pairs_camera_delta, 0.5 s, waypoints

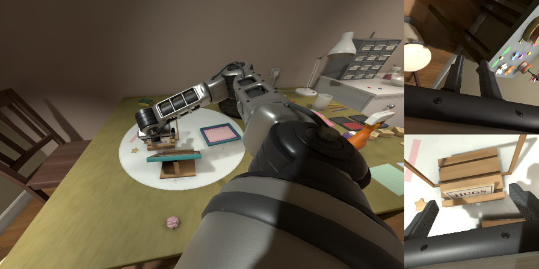R -189 11 601, -14 25 96, 98 -12 17, 110. L -552 392 -14, -59 74 32, -62 -17 -77, 24. Base. Head -57 38. Camera 464, 0 -79 -62

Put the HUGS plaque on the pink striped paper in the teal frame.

R: position x=-7 y=-2 z=+3 rotation rx=+6.2 ry=+2.1 rz=+2.3 | L: position x=+0 y=+0 z=+0 | base forward=+0 left=+0 turn_left=+0.0 | head pan=+0.1 tilt=+0.0
